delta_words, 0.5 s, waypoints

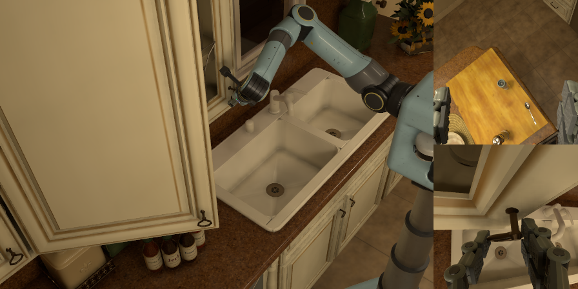R -1 987 1265, -25 68 69, 67 -40 63, 35. L 814 786 378, -57 75 -35, -21 28 94, 104. Camera 2442, -4 69 72, 100 7 0

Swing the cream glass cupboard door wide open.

R right 7 down 1 near 10 tipnear 1 cw 3 tipleft 2 close 35 L left 1 near 1
